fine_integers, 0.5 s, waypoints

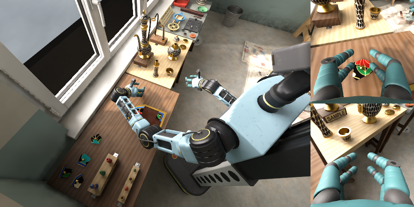R 451 -168 69, 77 -15 -62, -20 -98 -2, 23, tips 19 -20 131, 19 20 131, -19 20 131, -19 -20 131. L 600 154 49, 22 -78 -59, -96 -27 0, 34, tips 19 24 131, 19 -26 132, -19 -27 132, -19 27 132. Base. Camera 99 456 869, 37 -34 -87, -60 -80 6
45078,-16816,6873,27439,-2883,13392,2335,1857,-1967,13107,1857,1987,13127,-1857,1988,13127,-1857,-1958,13057,60033,15391,4915,19124,-14400,9744,3439,1858,2410,13145,1857,-2649,13162,-1857,-2684,13163,-1857,2651,13161,0,0,0

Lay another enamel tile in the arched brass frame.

45082,-16809,6875,27441,-2885,13393,2343,1858,-2016,13107,1857,1919,13130,-1857,2012,13124,-1857,-1968,13051,60028,15391,4894,19135,-14408,9737,2865,1858,2266,13032,1857,-2258,13147,-1857,-2262,13153,-1857,2261,13146,-2,4,1
